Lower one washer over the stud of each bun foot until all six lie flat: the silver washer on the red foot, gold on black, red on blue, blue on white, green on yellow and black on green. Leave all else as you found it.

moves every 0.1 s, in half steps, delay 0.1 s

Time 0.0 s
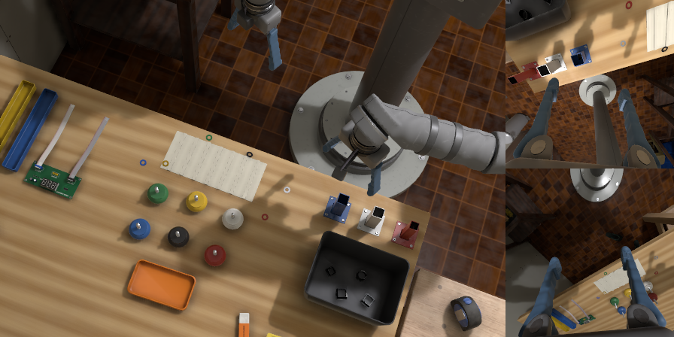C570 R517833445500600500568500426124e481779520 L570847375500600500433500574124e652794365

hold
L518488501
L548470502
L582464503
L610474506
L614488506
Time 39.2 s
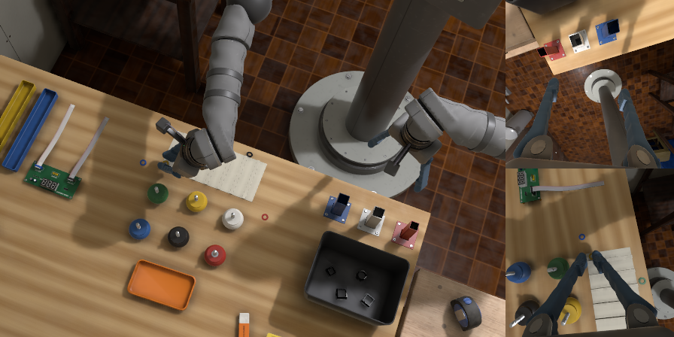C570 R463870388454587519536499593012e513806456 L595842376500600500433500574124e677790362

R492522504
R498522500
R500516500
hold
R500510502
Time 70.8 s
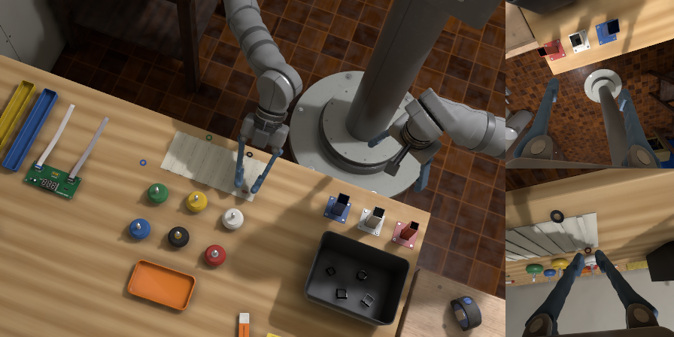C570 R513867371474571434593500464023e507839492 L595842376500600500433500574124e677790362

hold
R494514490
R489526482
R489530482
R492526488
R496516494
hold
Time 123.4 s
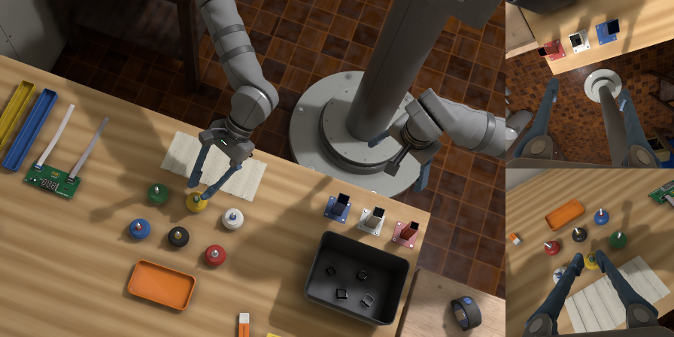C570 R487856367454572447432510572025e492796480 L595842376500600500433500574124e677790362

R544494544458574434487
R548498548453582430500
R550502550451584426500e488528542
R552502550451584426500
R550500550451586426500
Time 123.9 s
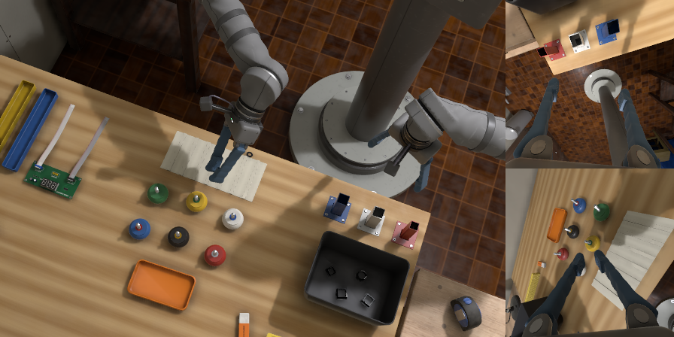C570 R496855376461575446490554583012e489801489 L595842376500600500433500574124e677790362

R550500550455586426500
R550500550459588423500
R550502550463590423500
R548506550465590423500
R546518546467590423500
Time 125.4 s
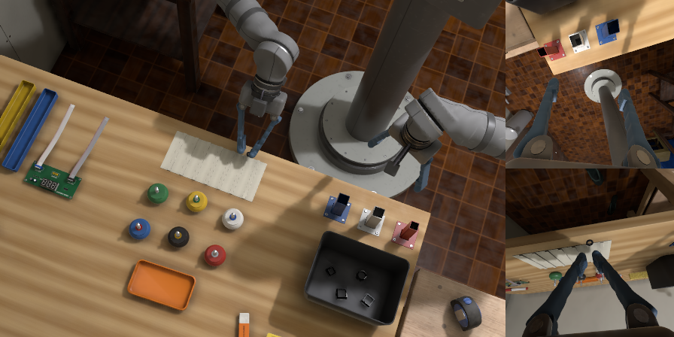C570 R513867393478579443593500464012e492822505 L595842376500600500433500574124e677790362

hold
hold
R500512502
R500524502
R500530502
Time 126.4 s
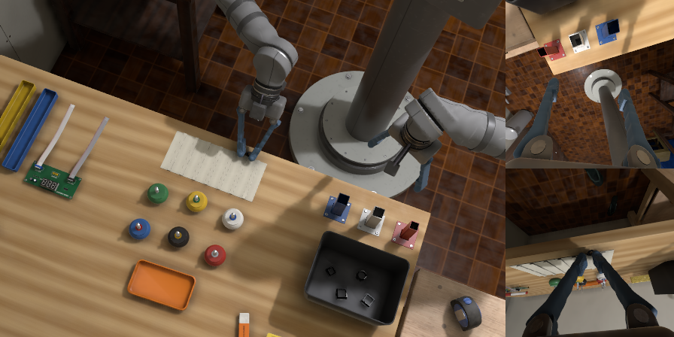C570 R514873393478579443593500464012e493824506 L595842376500600500433500574124e676789362

hold
R502508500
R504508500
hold
R504508500
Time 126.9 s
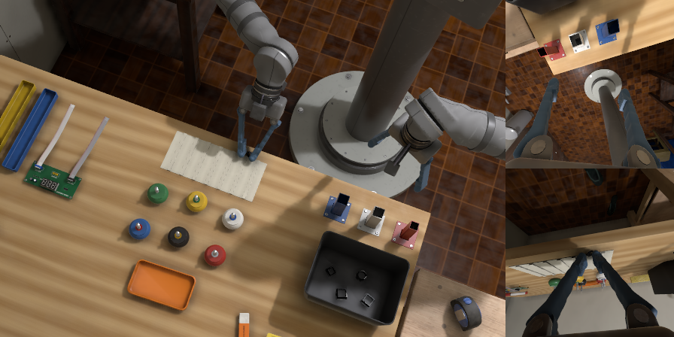C570 R514873393478579442593500464012e493824506 L595842376500600500433500574124e676789362

R504508500
R504506500
hold
hold
hold
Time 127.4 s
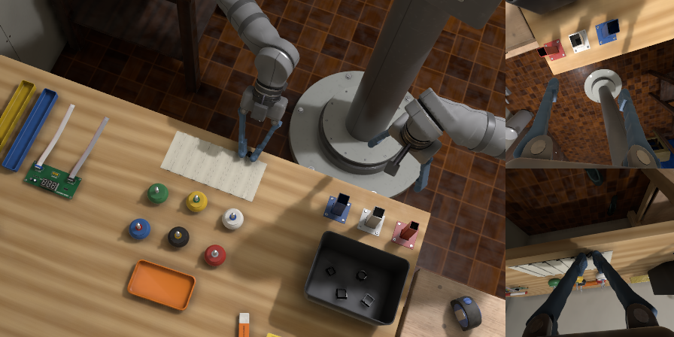C570 R514874393478579443593500464012e493824506 L595842376500600500433500574124e676789362

R502506500502500500494
R502506500502500500494
R502506500500500500494
hold
R502506500500500500492
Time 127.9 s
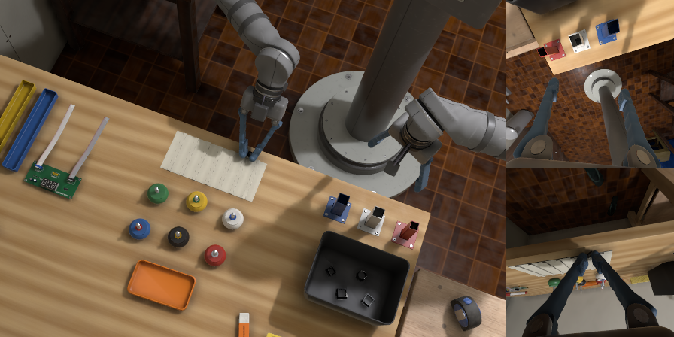C570 R515873392477579442593500464005e493824505 L595842376500600500433500574124e676789362

hold
hold
hold
hold
hold
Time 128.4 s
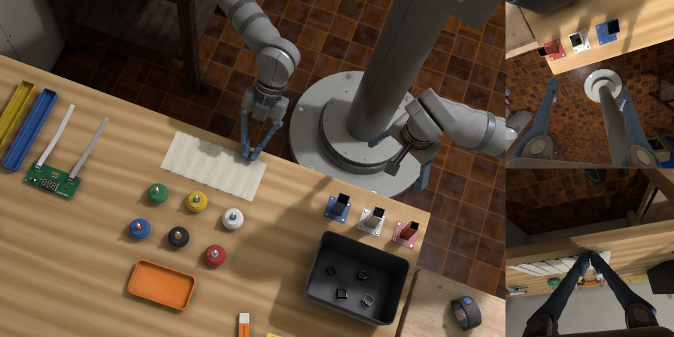C570 R515873392478579442593500464002e493824505 L595842376500600500433500574124e677789362

hold
hold
hold
R496506502
R496504504
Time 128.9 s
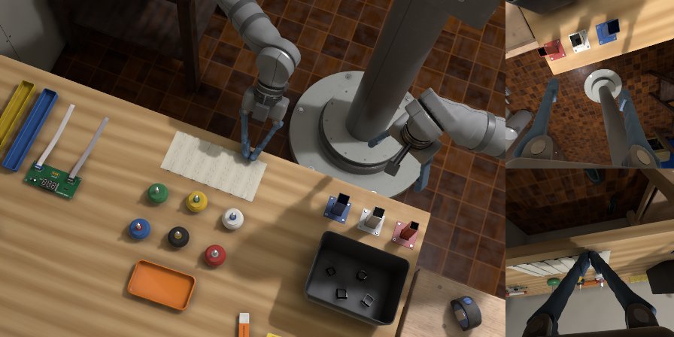C570 R515873392478578442593500464001e493824505 L595842376500600500433500574124e677789362

hold
R496504502
hold
hold
R500498500502488500500
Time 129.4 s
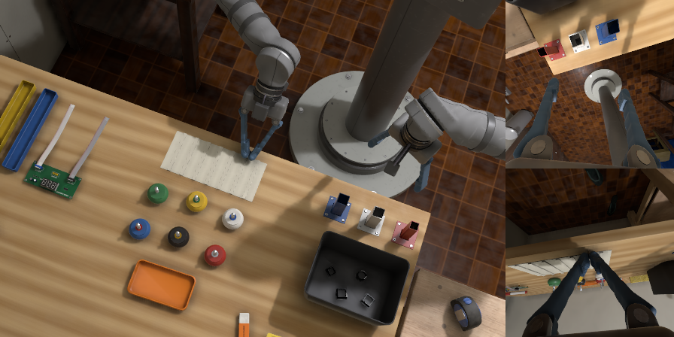C570 R515873392477579443593500464001e493824505 L595842376500600500433500574124e676789362

R500492500500474500500
R502486498500454500500
R502484496500440498500
R504484494500428498500
R502486494500422498500
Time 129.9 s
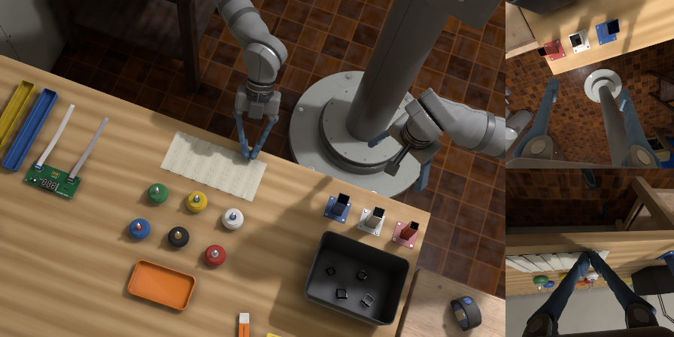C570 R515871392496580440600501493001e489819510 L595842376500600500433500574124e677789362

R500486492498418498500
R498488490498416498500
R498492490498416498500
R498494490498416498500
R500496490498416498500
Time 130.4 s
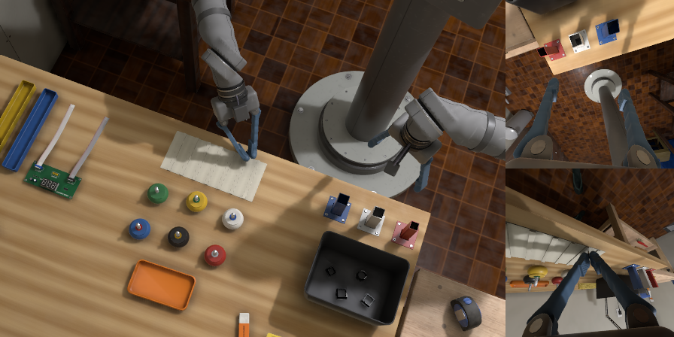C570 R515870391530580447587500549001e488814508 L595842376500600500433500574124e676789362

R502498490498416498500
R502502492498418498500
R502504496498422500500
R504506500498434500500
R502506500498450500500
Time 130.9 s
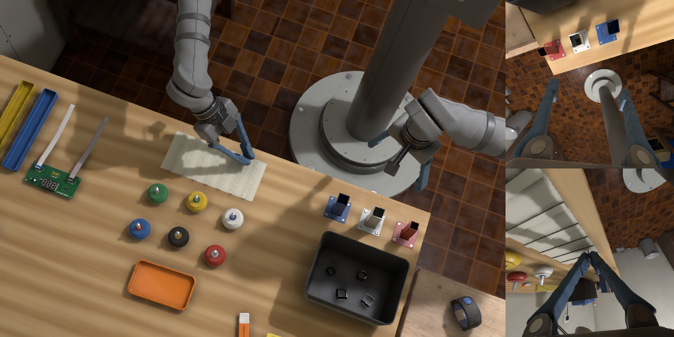C570 R515870389554579470549499587001e492814491 L595842376500600500433500574124e676789362

R502508502500468500500
hold
R500504500
R500502500500498502510
R500502500500500500504
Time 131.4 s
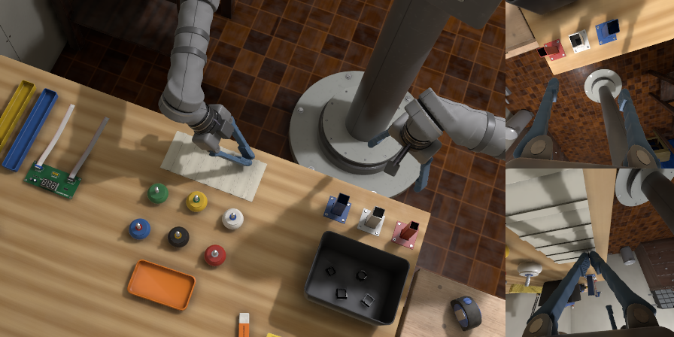C570 R515871389557579478536500593001e495814485 L595842376500600500433500574124e676789362

R500500500500500500517
R500496500
R500492500500502500500
R500486498500510500500
R498482498498520500500
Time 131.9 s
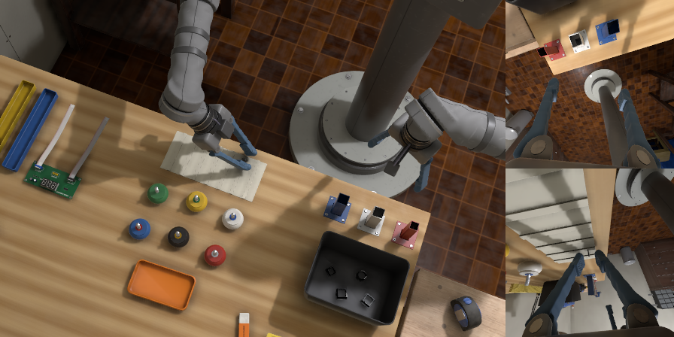C570 R515870389557579477537500593023e494814486 L595842376500600500433500574124e676789362

R498482498496536498500
R498484496496550498500
R496488496496562498500
R496490496494568498500
R496490498494570498500
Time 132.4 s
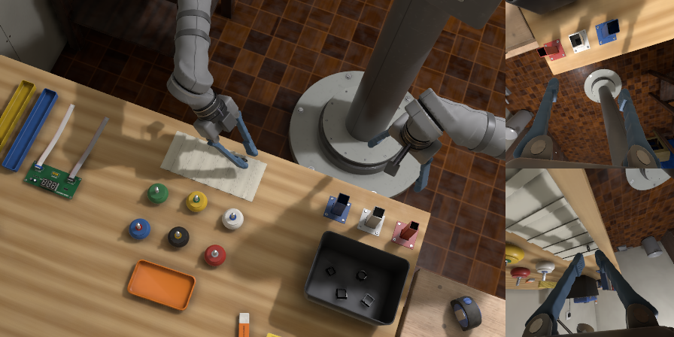C570 R514868388546578458566501575023e490814499 L595842376500600500433500574124e677790362

R498490502494570496500
R498492504492570496500
R498496506492570496500
R498498508492570496500
R498498508494570496500
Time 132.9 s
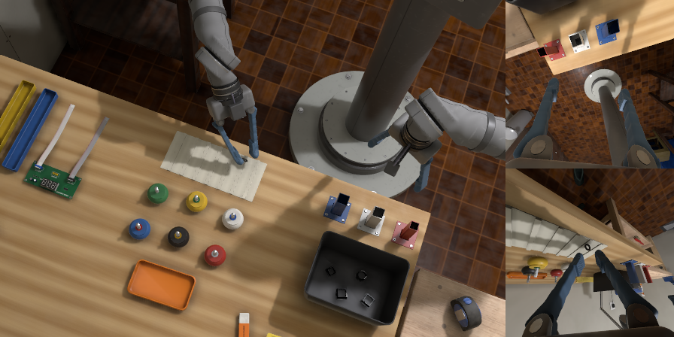C570 R513867389521575438594503534023e487814513 L595842376500600500433500574124e677790362

R498500508494572496500
R496500506494572498500
R496502506492572498500
R494502506492570498500
R496500506494562498500
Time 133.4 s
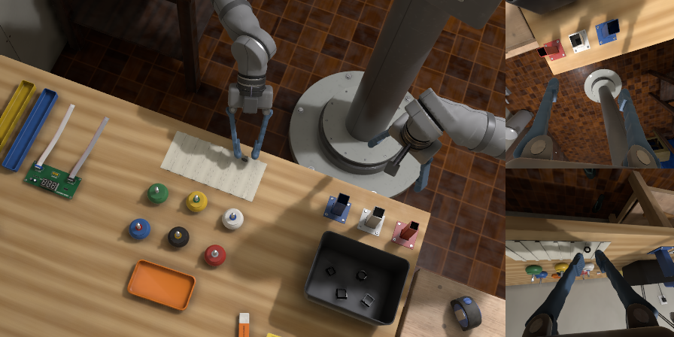C570 R513867391490573432599501486023e490821513 L595842376500600500433500574124e677789362

R494500504494550500500
R496500504496532500500
R498500502498518500500
hold
hold
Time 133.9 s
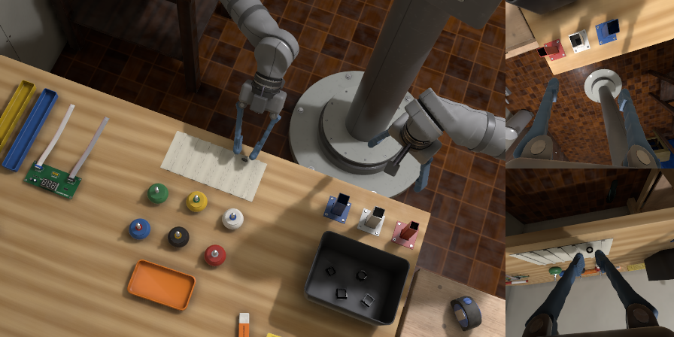C570 R512867392474571434593500464023e493826510 L595842376500600500433500574124e676789362

hold
hold
hold
R498514490
R495526480
R495532480
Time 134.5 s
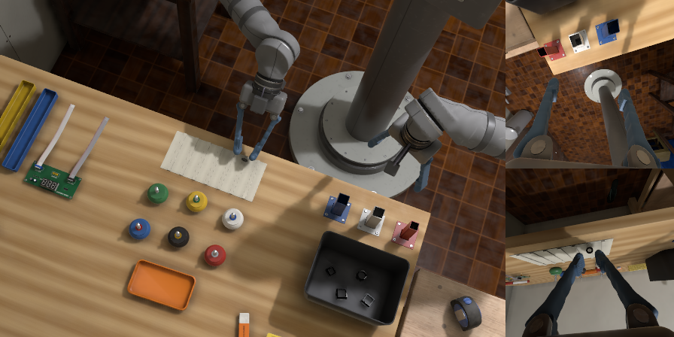C570 R512869390474571434593500464023e494827509 L595842376500600500433500574124e676789362

R495526486
R498516494
hold
hold
R500502500
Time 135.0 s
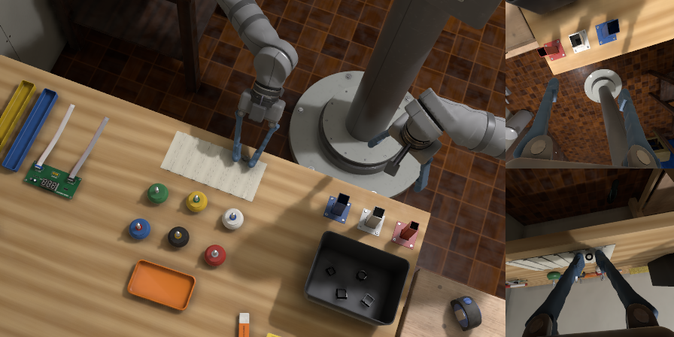C570 R512872389474571434593500464023e495828508 L595842376500600500433500574124e676789362

R500502500500500500488
hold
R500500500
hold
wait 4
R500494500e494490498
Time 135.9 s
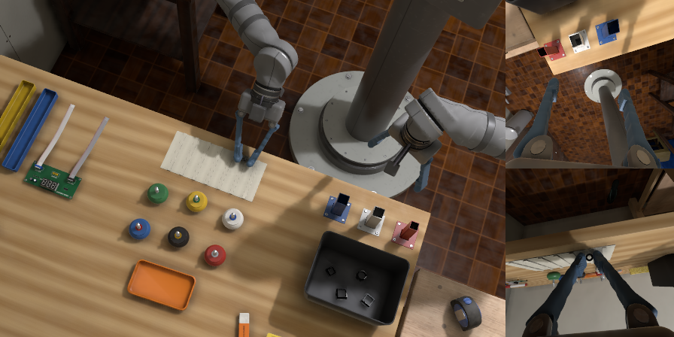C570 R512872389474571434593500464015e495828508 L595842376500600500433500574124e676789362

R500484500500498502500
R500472500504490512500
R500460500511478524500
R498450498521460539500
R492442496528444555500
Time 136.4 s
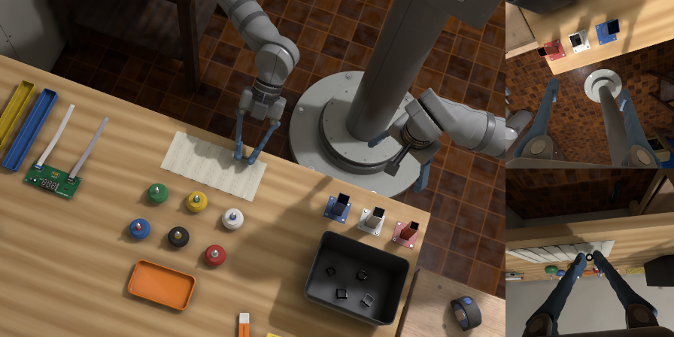C570 R512867389473571435596512474015e492824506 L595842376500600500433500574124e676789362

R478444495534434567500
R462450491537428575500
R448464488539424577500
R437480482539424579500
R431490483539424579500
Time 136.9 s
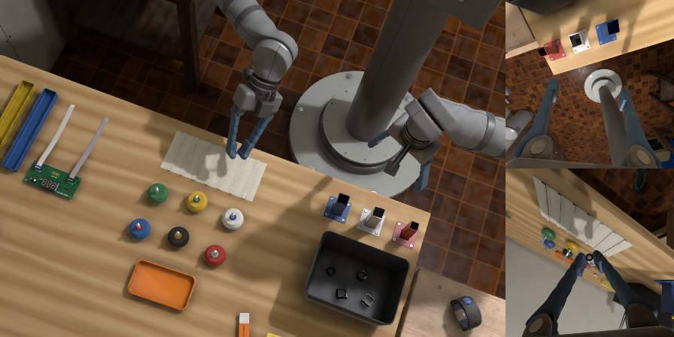C570 R504858387468572439577557528015e488811502 L595842376500600500433500574124e676789362

R429496481539422579500
R429498481543422576500
R429500483547422574500e491448484
R429500483549422572500
R427500483551422570500
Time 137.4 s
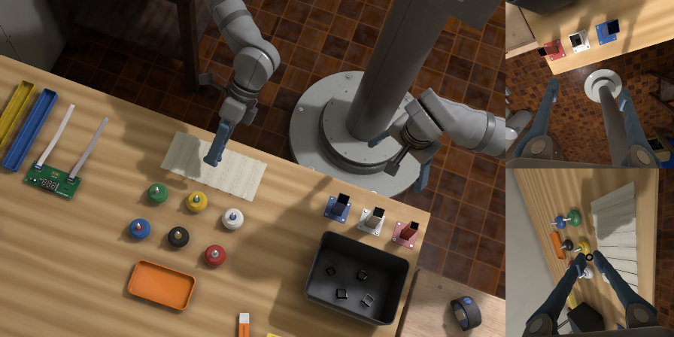C570 R490858383462572442513566574015e486802499 L595842376500600500433500574124e676789362

R429500483553422570500
R429498483553422570500
R429498483551424570500
R431498483549426568500
R439498484542436560500
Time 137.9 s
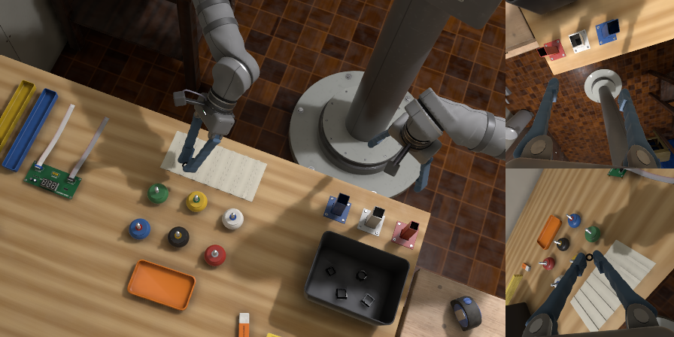C570 R476858380456572447446527580015e486794494 L595842376500600500433500574124e676789362

R451498486536446549500
R470500493523466531500
hold
R494500500
hold
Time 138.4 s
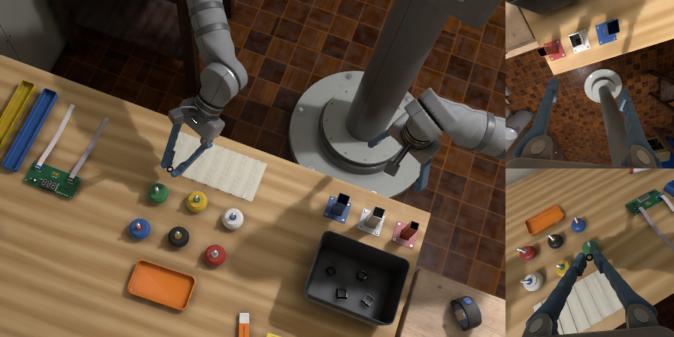C570 R469857378453571447425500566015e486792493 L595842376500600500433500574124e676789362

hold
R500500500
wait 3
R500500500500498502500
hold
hold
R500500500500500500500
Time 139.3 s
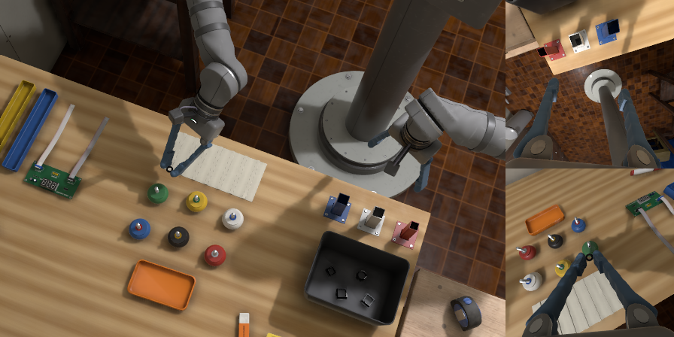C570 R469857378453571447425500566015e486792493 L595842376500600500433500574124e676789362

hold
hold
R481510477
R462520455
R454530446
R460530453
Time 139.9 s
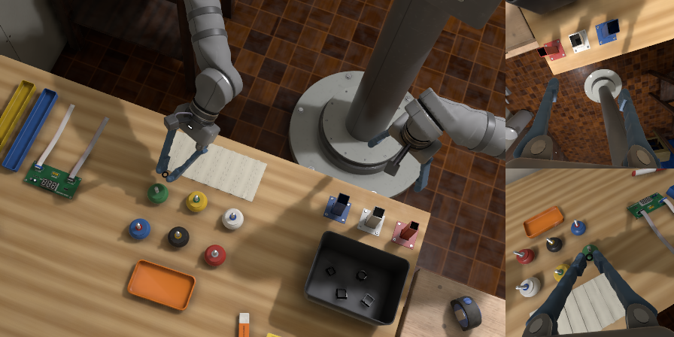C570 R465860373453571447425500566015e488793488 L595842376500600500433500574124e676789362

R475524471
R485518485
hold
hold
hold
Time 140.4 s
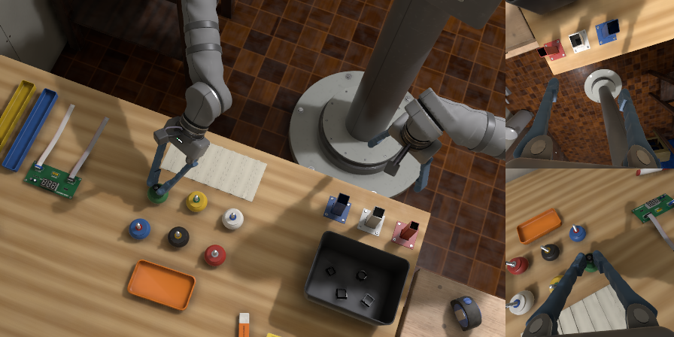C570 R461863369453571447425500566015e490796484 L595842376500600500433500574124e676789362

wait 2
R502502500
R502504500
hold
R500504500
R500502502
R500502500
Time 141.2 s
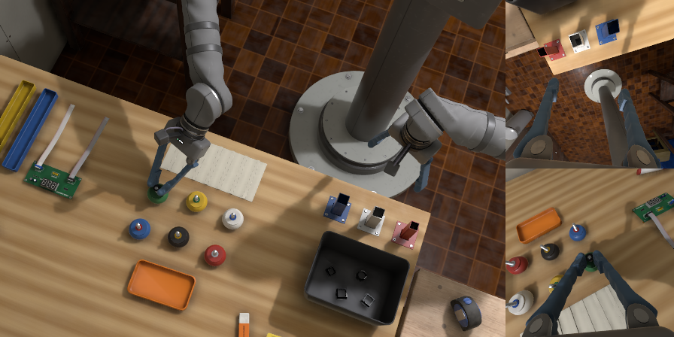C570 R462864369453571447425500566015e490796484 L595842376500600500433500574124e676789362

hold
hold
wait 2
R498502498
R498502500
hold
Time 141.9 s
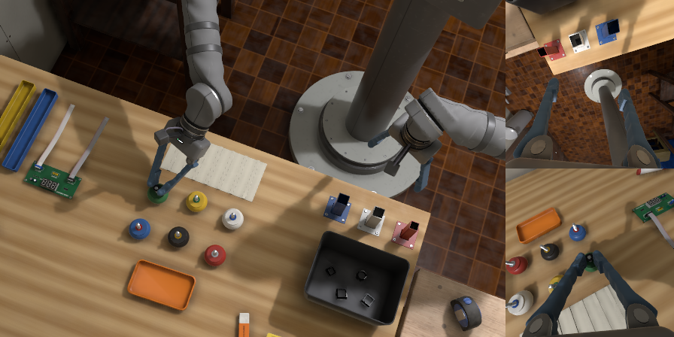C570 R461864369453571447425500566015e490796484 L595842376500600500433500574124e676789362

R500498502
R502498502
R502498500
hold
hold
